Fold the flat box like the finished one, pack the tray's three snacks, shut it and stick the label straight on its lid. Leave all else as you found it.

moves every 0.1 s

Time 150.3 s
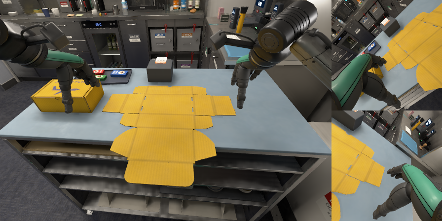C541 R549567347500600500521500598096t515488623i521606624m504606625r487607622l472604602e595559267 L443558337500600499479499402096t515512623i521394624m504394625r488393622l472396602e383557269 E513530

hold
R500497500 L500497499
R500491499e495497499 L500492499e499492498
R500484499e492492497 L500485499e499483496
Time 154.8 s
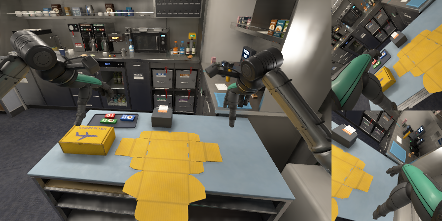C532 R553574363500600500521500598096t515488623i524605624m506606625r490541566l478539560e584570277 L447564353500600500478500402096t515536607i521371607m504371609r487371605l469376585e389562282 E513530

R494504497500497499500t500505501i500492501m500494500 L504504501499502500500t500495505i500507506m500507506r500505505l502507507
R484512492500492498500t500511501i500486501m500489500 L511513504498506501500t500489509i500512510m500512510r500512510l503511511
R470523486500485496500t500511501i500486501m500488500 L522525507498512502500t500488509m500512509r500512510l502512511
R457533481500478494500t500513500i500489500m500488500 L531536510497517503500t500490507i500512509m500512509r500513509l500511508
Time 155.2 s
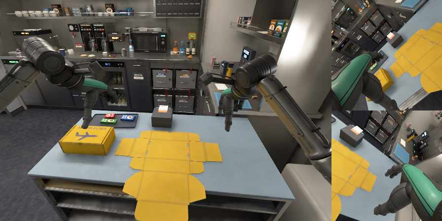C532 R547578360503600500511500599083t515497624i524593626m506597625r490541566l478539560e584573275 L451569355498600498470497404096t515527614i521380616m504380617r487379613l473388597e391564284 E513530

R449540477499474493500t500512500i500489500m500488500 L537543512497520504500t500494504i500512508m500512508r500513508l500510507
R446542475499473492500t500513500i500489500m500488500 L539545514497521504500t500496502i500513507m500512506r500513506l499507504
R446541474499473492500t500513500i500489500m500488500 L540545513497522503500t500497502i500515505m500513503r500513504l500504503
R446541474499473493500t500511500i500495500m500489500 L540545513496522503500t500495502i500507502m500506501r500505501
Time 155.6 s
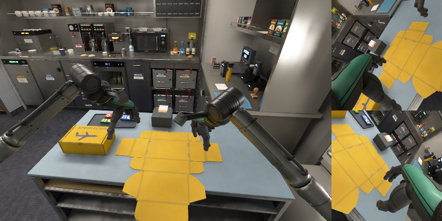C532 R526595350514599502474502597054t515512624i524580626m506582625r490541566l478539560e580581271 L466587360492599494445490417096t515520619i521396624m504395625r487395621l472399604e401572290 E513530

R446542474499473493500t500503500i500495500m500495500 L539546513497522503500t500492505i500501501m500504501r500504500l500499500
R446542475499473493500t500502500m500496500 L539546513497521504500t500492504i500502500m500503500r500503500l500501500
R446542474499473493500t500499500i500499500m500499500 L539546512497521504500t500489504
R447542474499473493500t500507499i500496499m500496499r500500499l501501498 L540545512497521503500t500495501i500506501
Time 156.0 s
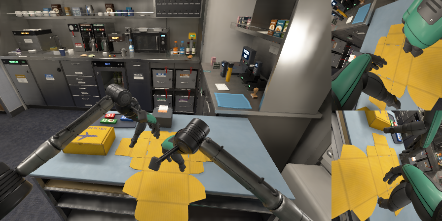C532 R505612340523597508440508580044t515517624i524575626m506575625r490541566l478539560e574587269 L482606365484598492423482438096t515511623i521401625m504400625r488400621l472401605e415577296 E513530

R447542474499473493500t500501500i500499500m500499500r500499500l500500499 L540546513497522503500t500485503i500509502m500506501
R447541474499473493500t500504500i500497500m500498500 L540545513497522503500t500496501i500501500m500501500l500496498
R448541475499473493500t500499500i500501500m500501500 L537545512497520503500t500499500i500497499m500499500l500502501
R451541476500475494500 L531543510498517502500t500504499i500494499
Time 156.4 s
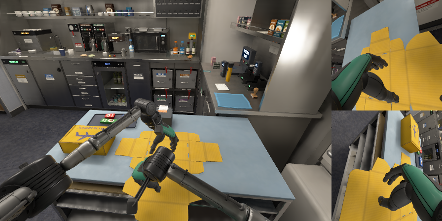C532 R483629330529594516416517552038t515520624i524573625m506574625r490540566l478539559e563589270 L497625369477597492410476465085t515503625i521404626m504402625r488400622l472399604e434578302 E513530

R462540481500481496500t500499500r500501500 L522539507499512502500
R478537488500489498500e486502500 L512533504500506501500
R491530496500495499500e496498503 L504525501
R498521500e500496504 L500518500
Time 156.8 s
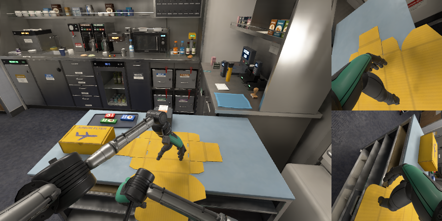C532 R473644324530593522409521535040t515519624i524574625m506575625r490540566l478539559e556590270 L503638371474596493407473476090t515505625i521400626m504400625r488400622l472403605e445578304 E513530

R500512501e501498502 L499511500
R501505500e502499500 L500505501
hold
hold
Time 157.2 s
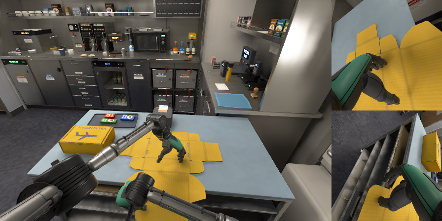C532 R473647325529593522409521535040t515519624i524574625m506575625r490540566l478539559e556589271 L503641372475596493407474476090t515505625i521400626m504400625r488400622l472403605e446579303 E513530

hold
hold
L499501499
hold
L500501500
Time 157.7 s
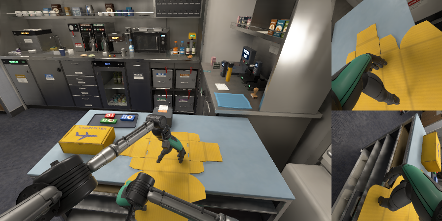C532 R473647325529593522409521535040t515519624i524574625m506575625r490540566l478539559e556589271 L503642371475597494407474475090t515505625i521400626m504400625r488400622l472403605e446579303 E513530

hold
Lm500501500
hold
hold
R513502492497501501500
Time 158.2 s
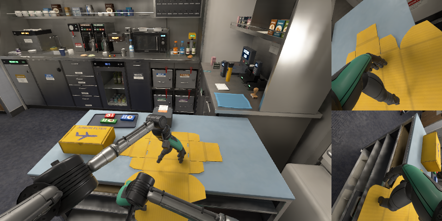C532 R473647324529593522408521535040t515519624i524574625m506575625r490540566l478539559e556589271 L503642372475597494407474475090t515505624i521400626m504401625r488400622l472403605e446579303 E513530

R527504484493501503500 L500501500
R539504477490502504500t500501501
R544502474489502504500 Lm500500501
R547501475489503504500m500498500 L500502499
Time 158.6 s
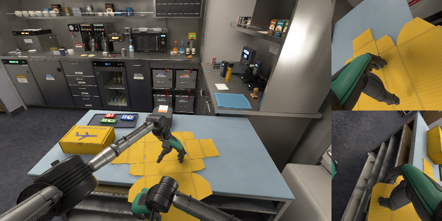C532 R485648316525596511408520534041t514519625i524574625m506576625r490540566l478539559e570592266 L503642372475597494407474475090t515505624i521400625m504401625r488400622l472403605e446579303 E513530

R549501478488503504500t501501500
R551500482488503504500
R553500486488503504500m500497500 Lm499498500
R555500491487503504500
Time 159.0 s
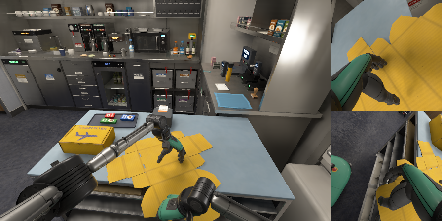C532 R508648307519598493408520535041t514519625i524574625m506575625r490540566l478539559e588591257 L503642372475597494406474475090t515505624i521400626m504401625r488400622l472403605e446579303 E513530

R555501495487503504500e535486484
R555501500488503504500t502500499m500497500
R555500505489503504500
R556500510491502503500
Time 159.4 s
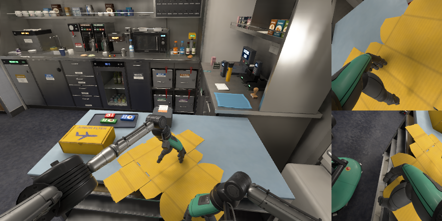C532 R530648307513596476408520535039t516520624i524574625m506573626r490540566l478539559e600585251 L503642372475597494407474475091t515505624i521400626m503399625r488400622l472403605e446579303 E513530

R554500513495501502500t499500500 Lm501501500
R553499517
R551499521
R549500526m500501499 L499502500m501501501
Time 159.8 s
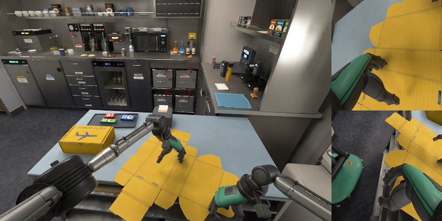C532 R548648312511596474408520534039t515519624i524574625m506572625r490540566l478539559e606581248 L503642372475597494407474475090t515505624i521400626m503401625r488400622l472403605e446579303 E513530

R545500528m500502499
R535500525m500503500 L500502500m501500501
R524498520 Lm501499500
R511491510m500502501 Lm501498500
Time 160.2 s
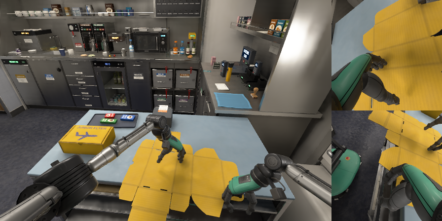C532 R564647323511596474408520535040t515519624i524574625m507574625r490540566l478539559e605579252 L503642372475597494407474475089t515505624i521400626m504402625r488400622l472403605e446579303 E513530

R499483502 L499502499499501501500
R480480495502500499500 Lm501498500
R463482491505499498500
R447490488507498497500e499501500
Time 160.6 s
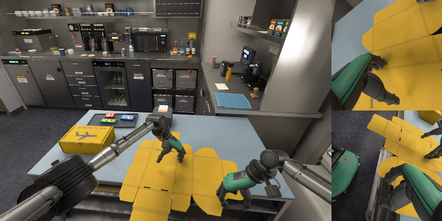C532 R554640321513597478408520535040t515519624i524574625m507575626r490540566l478539559e606578251 L503642372475597494406474476090t515505624i521400626m504401625r488400622l472403605e446579303 E513530

R438496487508498496500m500499500 Lm501498501
R434500487509498496500
R434501488510498497500
R434502488510498497500 Lm501498500
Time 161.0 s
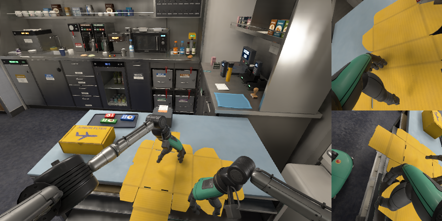C532 R528640316519598491409521535040t515519624i524574625m507574625r490540566l478539559e601581254 L503642372475597494406474476090t515505624i521400626m504401626r488400622l472403605e446579303 E513530

R434502487509498497500
R434501487509498497500 L500502499m501497500
R434501487510497497500
R435501487510497496500
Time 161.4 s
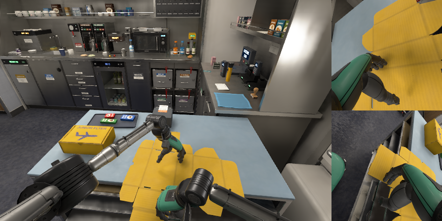C532 R502641312524597505408521534040t515519624i524574625m507574625r490540566l478539559e588588261 L503642372475597494406474476090t515505624i521400626m504401625r488400622l472403605e446579303 E513530

R435501487510498496500
R435501488510498497500
R437501488509498497500 Lm500497500
R448501490508498497500
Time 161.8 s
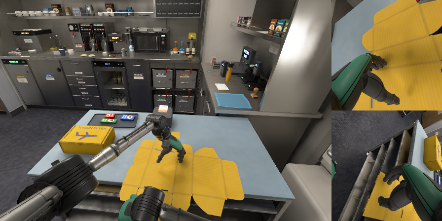C532 R476641307529594517409521535040t515519624i524574625m507574625r490540566l478539559e568592266 L503642372475597494406474476090t515505624i521400626m504401625r488400622l472403605e446579303 E513530

R462501492506498498500
R480501496
L501501499
hold
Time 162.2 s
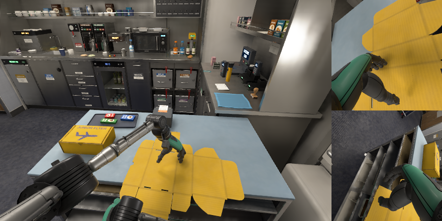C532 R469641306530593522408521534040t515519624i524574625m507574625r490540566l478539559e558593267 L503642372475597494407474476090t515505624i521400626m504401625r488400622l472403605e446579303 E513530

L501502499
hold
R500501503
R499503508 L500501499
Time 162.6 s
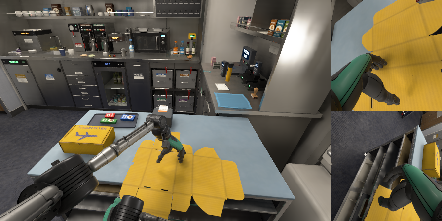C532 R469642307529593522408521534040t515519624i524574625m507574625r490540566l478539559e558593267 L503642372475597494407474476090t515505624i521400626m504401625r488400622l472403605e446579303 E513530

R499507512501501500500
R498511513 L500502499
R499513510
R499512506
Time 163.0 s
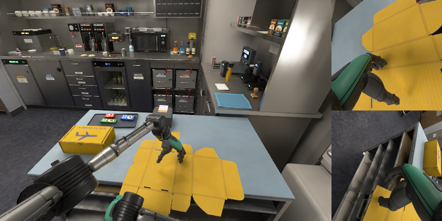C532 R468645311530593522409521535040t515519624i524574625m507574625r490540566l478539559e556593268 L503642372475597494406474476090t515505624i521400626m504401625r488400622l472403605e446579303 E513530

R509508498499500501500e509500499
R523503490496501502500
R538500483493502503500
R545500478490502504500 Lm501498501
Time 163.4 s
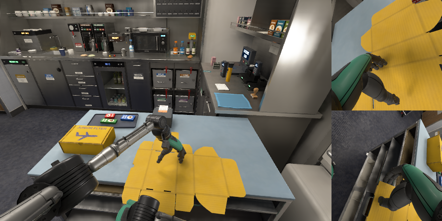C532 R478647306527595516409520535040t515519624i524574625m507575626r490541566l478539559e565593266 L503642372475597494406474476091t515505624i521400626m504398625r488400622l472403605e446579303 E513530

R550500477489502504500
R551500479488503504500 Lm501501501
R553500482487503504500 L499502500
R554500486486503505500 Lm500502501
